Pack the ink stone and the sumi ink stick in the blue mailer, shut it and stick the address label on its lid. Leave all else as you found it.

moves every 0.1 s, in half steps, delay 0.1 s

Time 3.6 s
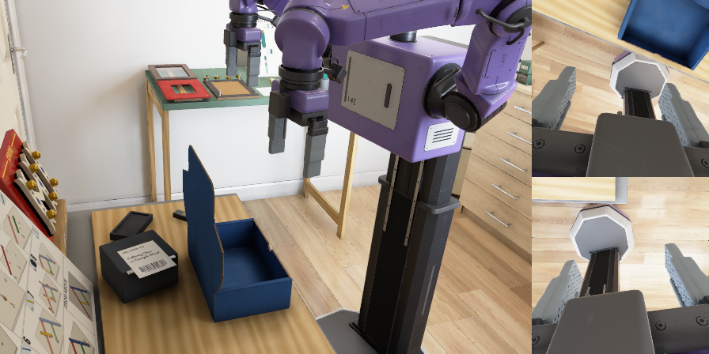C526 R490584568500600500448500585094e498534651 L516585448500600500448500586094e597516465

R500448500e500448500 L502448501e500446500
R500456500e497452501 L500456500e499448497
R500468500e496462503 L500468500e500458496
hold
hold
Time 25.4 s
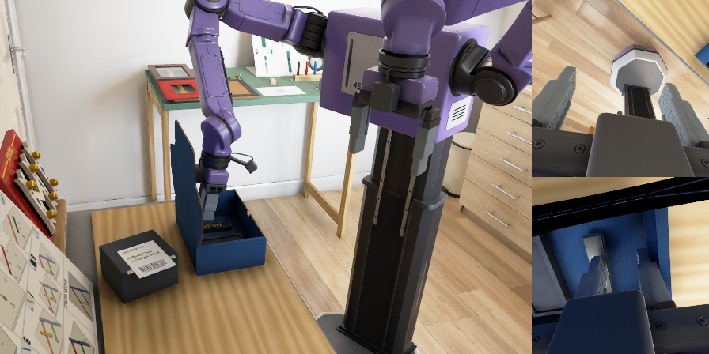C526 R472657521484598494467500594037e466543581 L549576427500600500427500568094e622506466

R504466489
R506458485
R506462485
R507470492
R512468500e503484511
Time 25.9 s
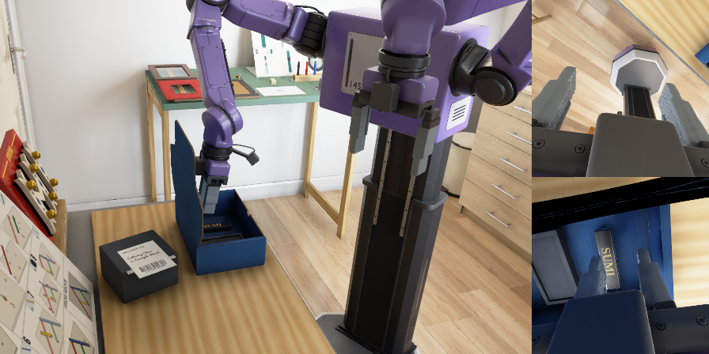C526 R473650519484598494467500594037e467538582 L549576427500600500427500568094e622506466

R517460510e503478523
R528444520e506468533
R534436529e509460542
R534442529e510462540
R526458524e508474530
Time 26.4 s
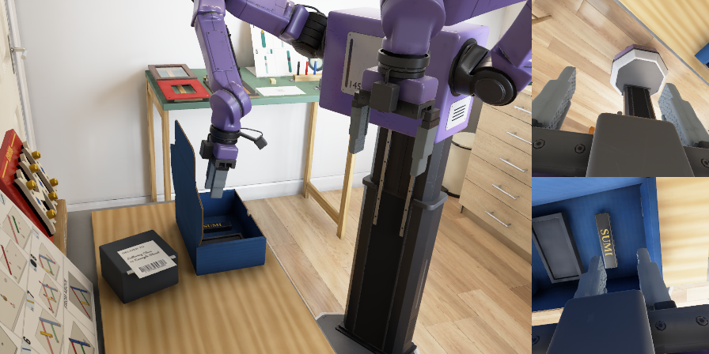C526 R478639523484598494466500594037e468532588 L549576427500600500427500568094e622506466

R515476513e505486516
R506490506
hold
hold
hold
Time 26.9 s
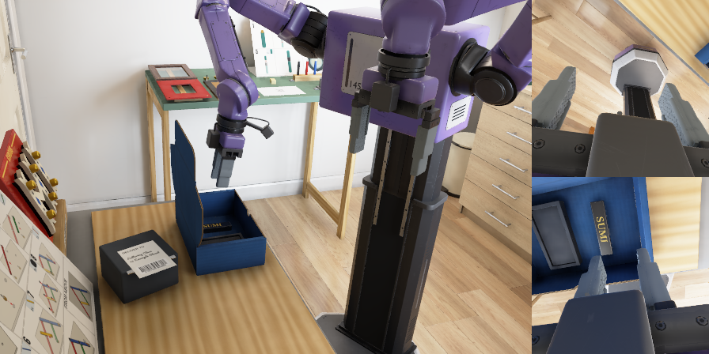C526 R480636524484598494467500594037e469530591 L549576427500600500427500568094e622506466

B500500499
B500500491
B500500475
R499500502 L497500501 B500500457
R497500505 B500500443
L493498505 B500500435
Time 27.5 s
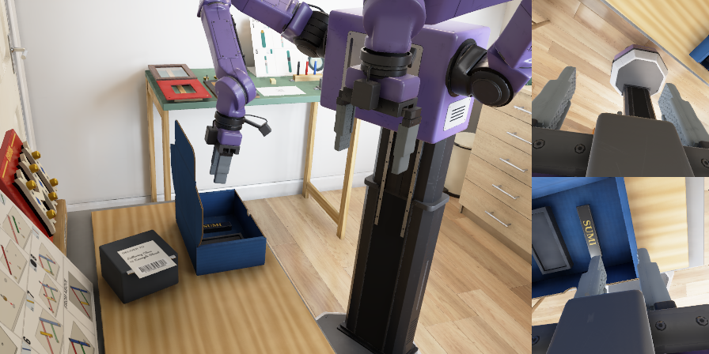C526 R477636534483598496475500597037e472530604 L537576431500600500433500574094e611506463

R497500505500502500500 B500500433
B500500436
B500500445
B500500458
R502500497 L504500497 B500500475
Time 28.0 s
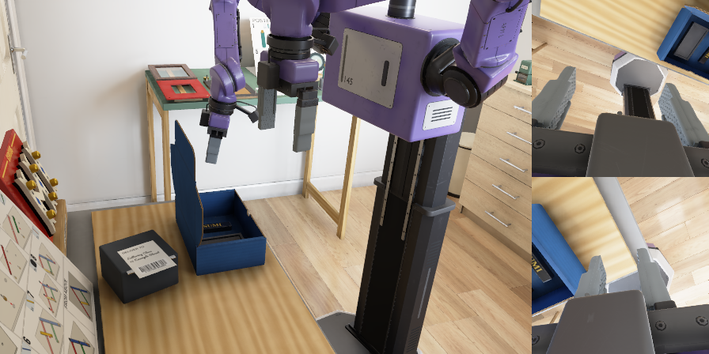C526 R472636562483598500498500600037e483530629 L507575448500600500452500587094e587506461

hold
R501500494500498500500 L505502496
hold
hold
hold
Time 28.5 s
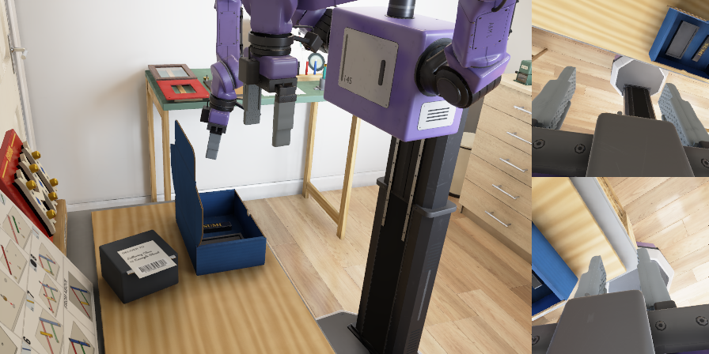C526 R472636564483598500500500600037e484530630 L504576450500600500454500589094e586506461

hold
R497496496497504494500 L496506503504494497500
R496492491491508488500 L492516502509486496500
R490482481482516474500 L482532504517470494500
R485476473473522462500 L472544505525456491486
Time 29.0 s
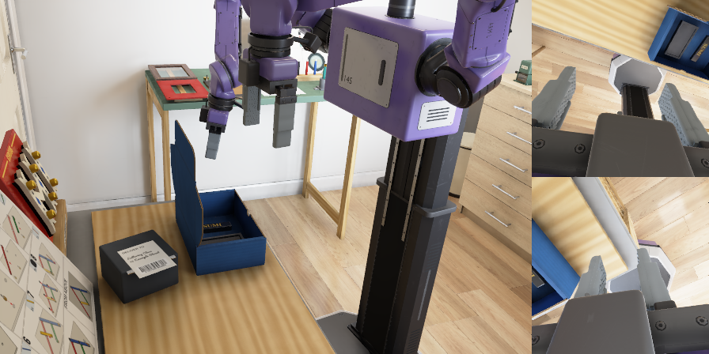C526 R471636564487599498503503600037e484531633 L504577450501600503450498586094e583507461

R479468468466528454500 L464554507532446488500
R475462463462530449500e499554555 L459560507535440487484
R473458462461532446500e499558547 L458562506536438486500
R471454461460532445500 L457562503536438486487
R470452463460532445500 L457562503536438486500
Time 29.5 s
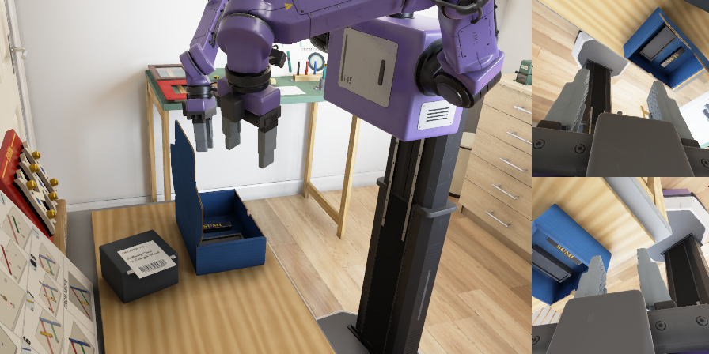C526 R467628557518595473527521594037e484541643 L496589452505596527420487558054e571517458

R469450462460532445500 L456560505537438487487
R469450462461532446500 L455560507537438487500
R469450462461532446500 L456560509536438488495
R470450460460532445500 L456560512535438487500
R470450460460532445500 L459558516535438487500
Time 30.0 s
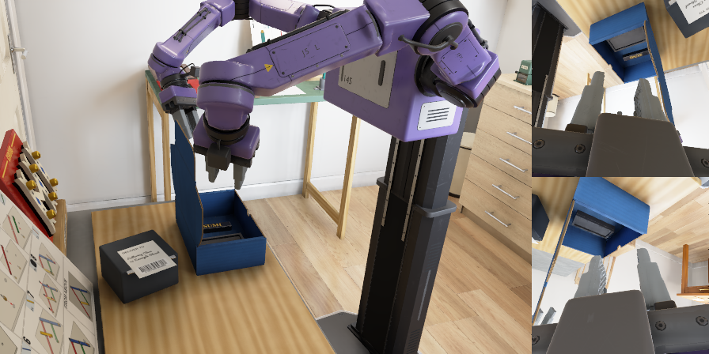C526 R460618549541571443557529577037e483550645 L486601453496585552402487513036e563530454

R471452458460534445500 L459556520535438487500
R472452459460534445500 L462552522535442487500
R476456457461534443500e496552500 L470542520528454491500
R479458456461532446500 L480530514520468493500
R482462455461532446500 L491516508511482497500
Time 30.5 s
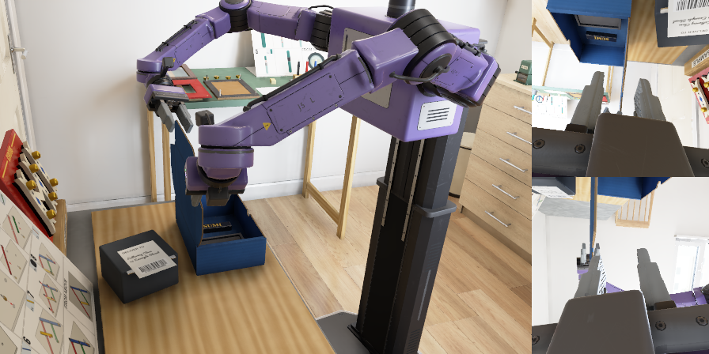C526 R455608540545533417583519553037e481560644 L479612457479572566404498472036e561539451

R485466457464530450500
R490474465472524459500
R494482474480518470500
R497490485488510484500
hold
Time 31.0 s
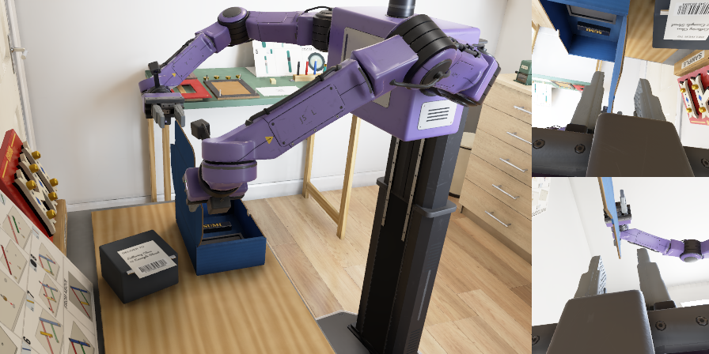C526 R452603532534502406594501534037e481567643 L478614458477571567406500467036e561539451

R501498498
hold
hold
hold
R502500497499500502500 L498504503500498500500
R504500489497500505500 L497508510
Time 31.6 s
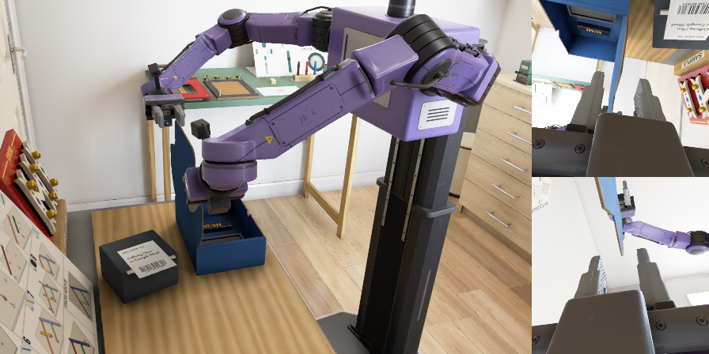C526 R452602532533500406594500533037e481567643 L478614458476571567406500467036e561539451

R508502477498500508500 L493518517499496497500
R512502463497500510500 L491528525499494497500
R517502450498500508500 L488538534
R520502445 L486544538
R520500449 L487540536
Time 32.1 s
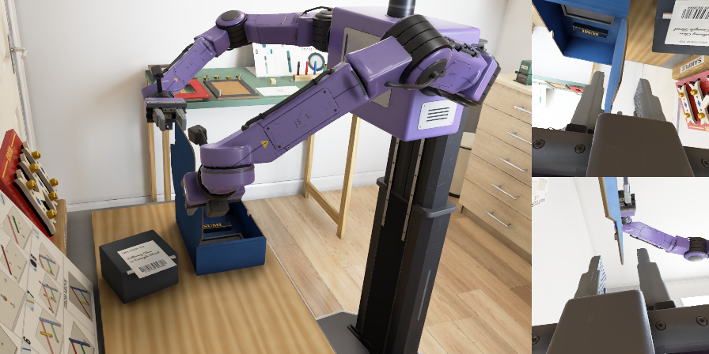C526 R454603524533500406594506533037e480568639 L476620463475571566407501464036e559540453

R515500460499500502500 L489530528
R509500475 L493516517
hold
hold
R500498500
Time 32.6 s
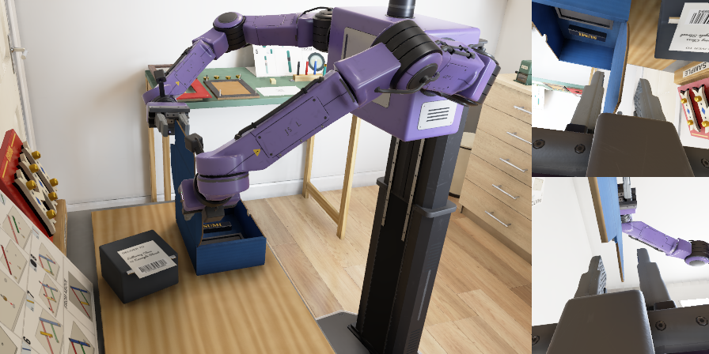C526 R456603519533500406594507533037e479569636 L474624467475571566407501464036e557542454

hold
L500500500
hold
R500500500500500500463 L500500500500500500464
hold
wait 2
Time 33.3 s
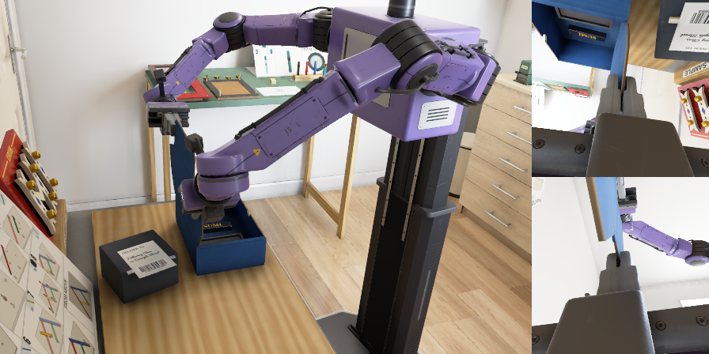C526 R456603519533500406594507533002e479568636 L474624467475571566407501464006e557542454

R502500501
R503500502498500508500 L502500501
R510502503494500519500 L502500501501502503500
R519504506486498541500 L503500502499504506500
R526506510480498560500 L506500501498504508500
R533510511473498577500 L508500502497504510500e517496487
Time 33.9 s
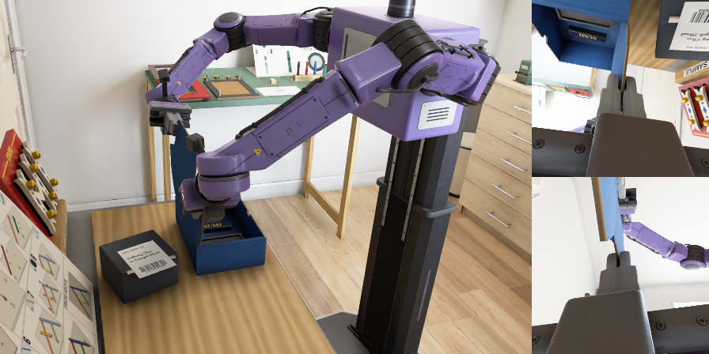C526 R458603519533500406592521532002e479569638 L475624467475571566406499465006e558541453

R534514512470500586500 L508500502498502508500
R534520512468500594500 L508500502498500508500
R533524511466500598500e516532525 L505500503498500508500
R528526511466498598500e516536520 L505500503498500508500
R525528509466498598500e514534515 L507500504498500508500
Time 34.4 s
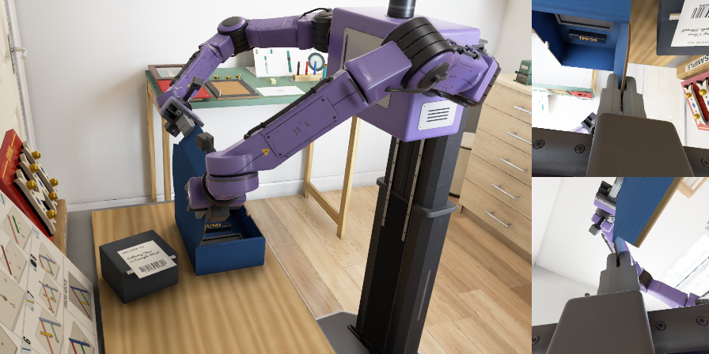C526 R465606522533499406560577521002e482575643 L476624468471571564406492467006e561540451

R521530507466498598500 L507500504497500510500
R518532505466500598500 L508500502497500510500
R514532503466500598500 L508500502498500508500
R510532503466500598500 L508500502498500508500
R506532501467500599500 L507500504498500508500
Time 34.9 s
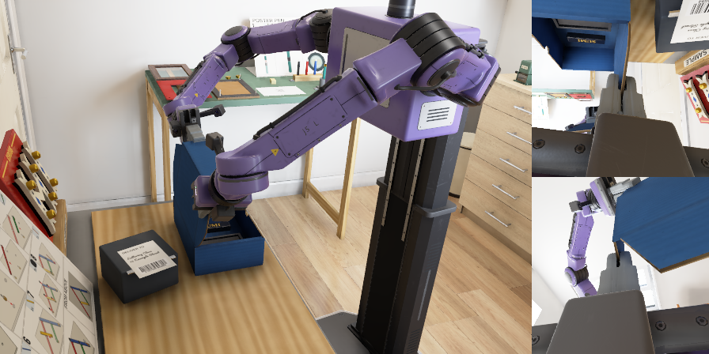C526 R469612523534499406496600497002e485581645 L478624468466570563407485467006e564538449

R502530501468502594500 L508502502498500508500
R500526500472502583500 L508502502498500508500
R498520499477502565500 L506500501499500506500
R498512499485500542500
hold
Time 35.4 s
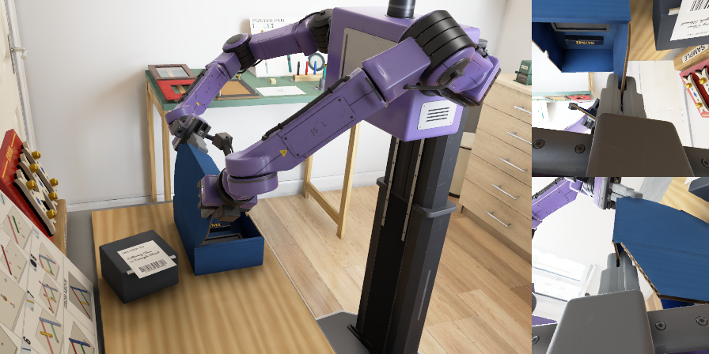C526 R469618524534500406441578478002e486586644 L479624469463570561408480467006e567537448

L500500500
hold
hold
R503500499500500500518
hold
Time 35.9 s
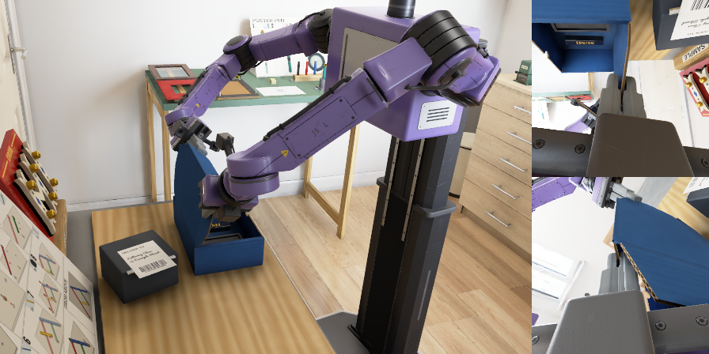C526 R469618523534499406437574477010e486586644 L479624469463570561408479467006e567537448

R500500500
hold
R499500506
R501496519
R502488540501500503500
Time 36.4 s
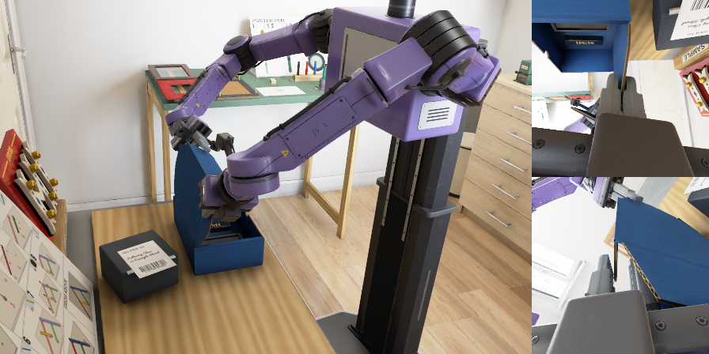C526 R469618524534499406437574477020e487586645 L479624469462570561408479467006e567537448

R503480564503500504500
R502478574507498513500e525466562
R499478571513492526500
R495484554519488543507
R486488538526484556500
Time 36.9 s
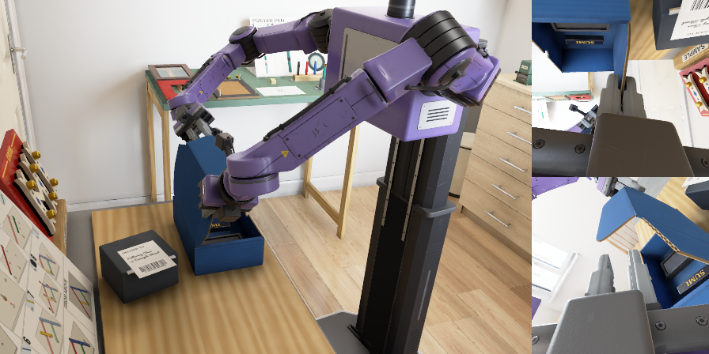C526 R470614537536510407429567479027e490578656 L479624469462569561408480467006e567537448

R479492525531482563506
R471492518533482567500
R466494515534482570508
R462494511532482569500
R461496508532482569505
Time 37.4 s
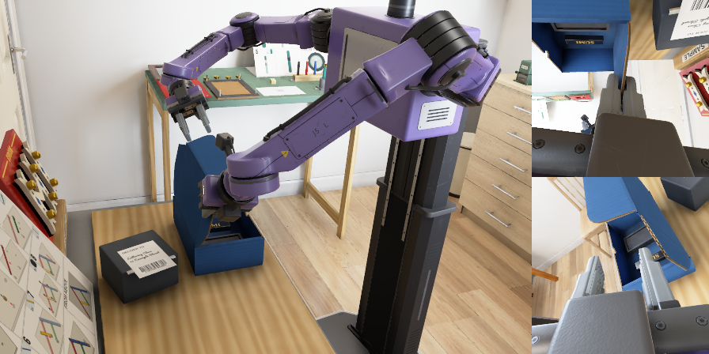C526 R464612542533547418407532480041e489569656 L479624469462569561408480467006e567537448

R460498505532482569500
R461502503532482569500e486474480
R463508497532482566500e486478480
R471518491528486557500e482484471
R480530479521490544500e480492466
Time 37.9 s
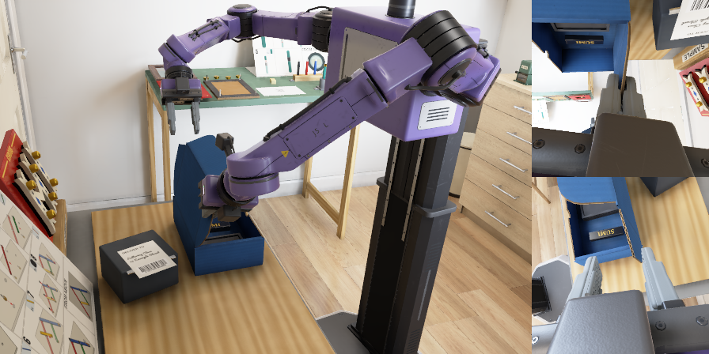C526 R456613542513575436405492470046e486563652 L479624469462569561408479467006e567537448

R490544469514494528500e479504460
R497554461507496516500
R501556462
R503546467
R504530477
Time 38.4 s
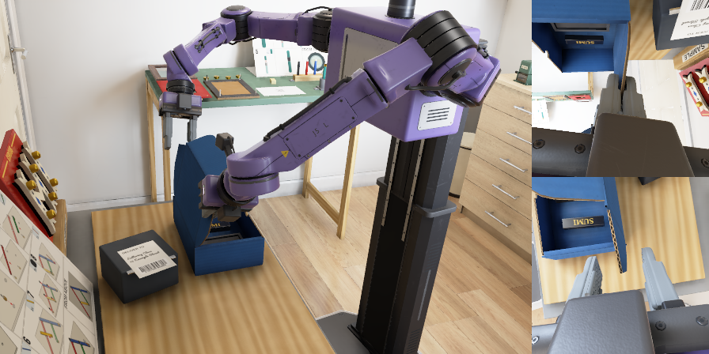C526 R455623535506580441408482467046e482565645 L479624469463569561408480467006e567537448

R501516489
R500506496
hold
hold
R500500500500500500460
R500500500500500500460
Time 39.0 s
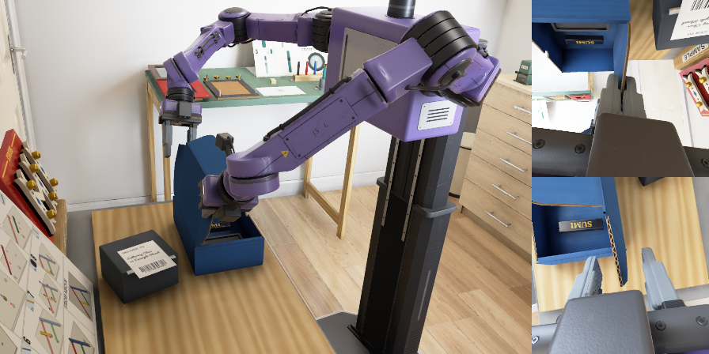C526 R455626533505580441407482467046e481565643 L479624469462569561408480467006e567537448

R500500500500500500465
hold
R502500501500502500500
R503500502500506500500 L502500501502494501500
R506502501497514501500 L503500502503486502500
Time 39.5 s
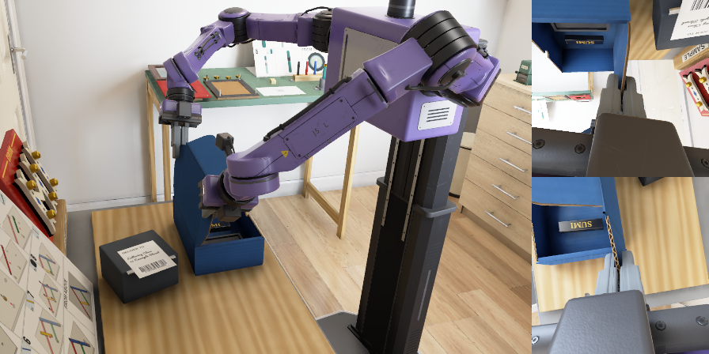C526 R455626533505580441407482467006e481565643 L479624469462569561408479467006e567537448

R511502504495528502500 L507502504505470503500
R516504504490544501500 L510502506510458503500
R521504503489554499500e514500528 L514504508511446504500
R524506502488560498500e512508520 L515504511513440505500
R523506499487564495500 L512504511513434505500
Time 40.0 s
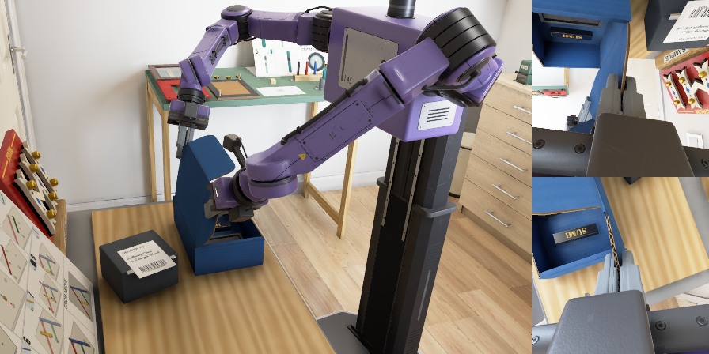C526 R458626534488577438402480494006e483565648 L481625470446565553420479443006e577535443

R524506495487566495500 L511504513514434503500
R523506492487566495500 L509504517514434503500
R522506489487566495500 L510504519514434503500
R520506488486566497500 L508504518514436503500
R518506485486564497500e484540452 L507504516513438505500
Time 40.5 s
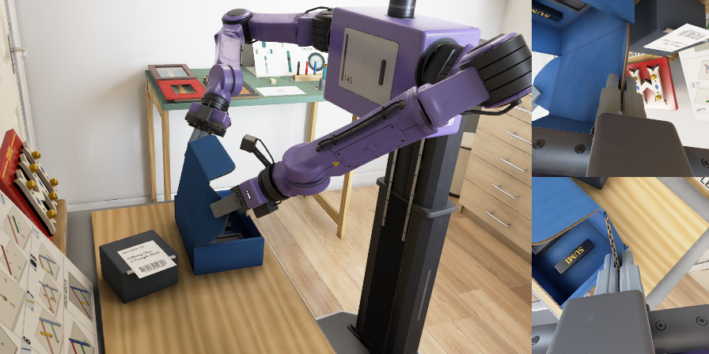C526 R463627534462573443410485540006e483569646 L483625473424559527457485411006e592549434

R516504484485564498500 L504502514510438506500
R514504483485562498500 L502502513509438508500
R514504483485562498500 L501502514511438509500
R514504483485560498500 L500502516513440510500
R513504482487558499500 L499502518512444511500
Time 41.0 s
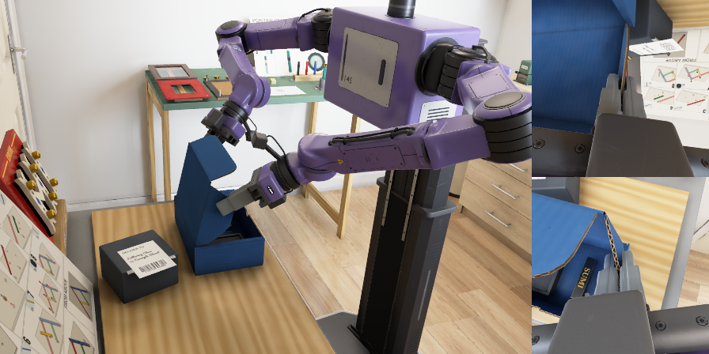C526 R466627531440568457437493577006e479577633 L484626476416555495501492400006e592564433

R512506484486554501500e497546420 L499504518512446511500
R512506486486548504500e504550429 L500504516509452512500
R513508489487542507500 L502506517507458516500
R514512492487530511500 L504510514504470518500
R515516497487522518500 L509514512499480522500
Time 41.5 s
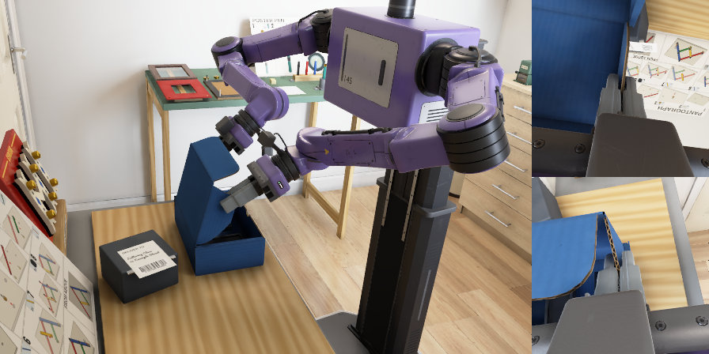C526 R468628528426563475468501595006e480586619 L485626479418548469536500407006e580569437

R518522501488512525500 L515520511493490528500
R520526505489504533500 L517524510489496535500
R521532507487500539500 L519530511486500541500
R520534509488496542500 L520532509484504541500
R518532508490496538500 L517530510485504535500
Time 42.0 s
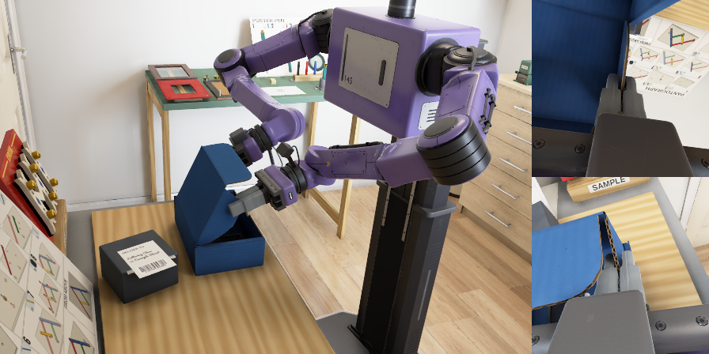C526 R472632529413542474474505596006e483593616 L489630480412526461542504409006e577577440

R513526505492496530500 L514524508489504528500
R508518502 L507516508493504517500
hold
hold
L498502503500500500500
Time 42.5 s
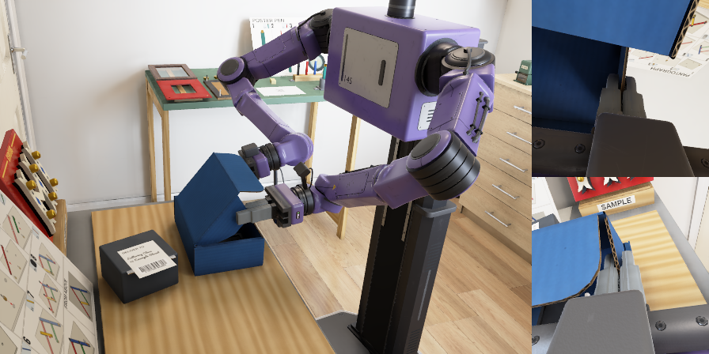C526 R475636530408526471471505596006e484597615 L492634481408509462539504408006e576582442

hold
hold
hold
R500502500500500500518
hold
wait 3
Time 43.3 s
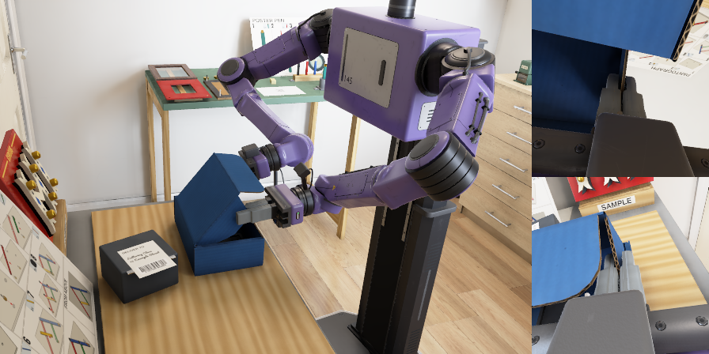C526 R475636530408525471471505596006e484597615 L492634482408509461539504408006e576582442

hold
hold
hold
R503500502
R513496505
R529492509
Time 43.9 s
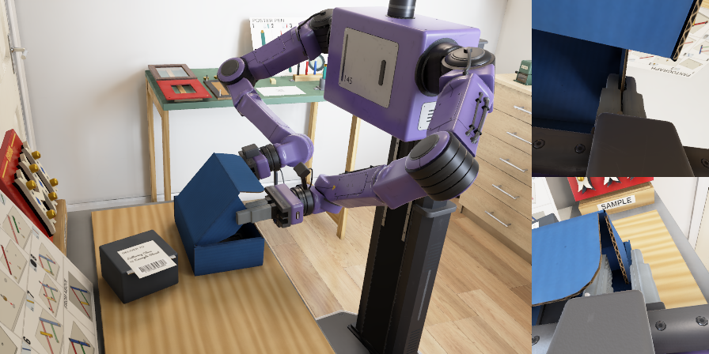C526 R475636530408526471471505596024e485597615 L492634482408509462539504408006e576582442

R550486517
R556484527
R546484540 L500500500
R517484551505498498500
R484484557510490494500
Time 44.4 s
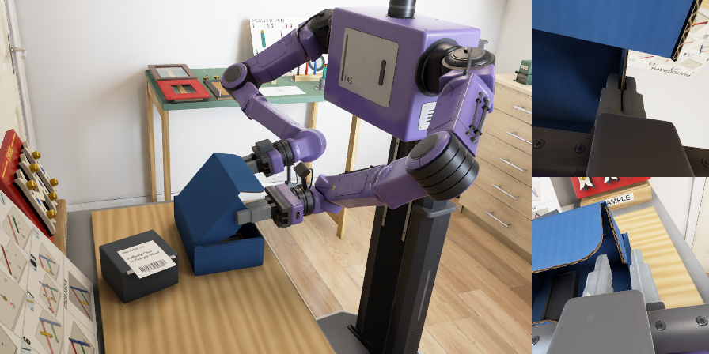C526 R484633535408526471471505596024e487601619 L492634482408509462539504408006e576582442

R454476552519480490500
R436468540532466484500
R437458522541458480508
R446450506545452477500
R463448493546450475505e503364575
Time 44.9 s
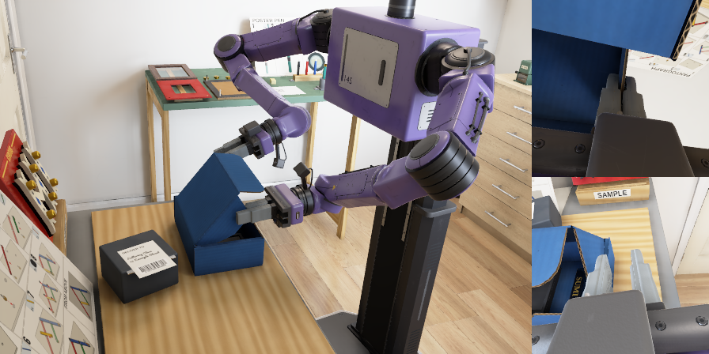C526 R475627544418541460452490587032e479573635 L492634482408509462539504408006e576582442

R474446481547448474500e515388563 Le500500500
R488446473547446474505
R497448464547446474500
R506452457546446475506
R515456453547446474500
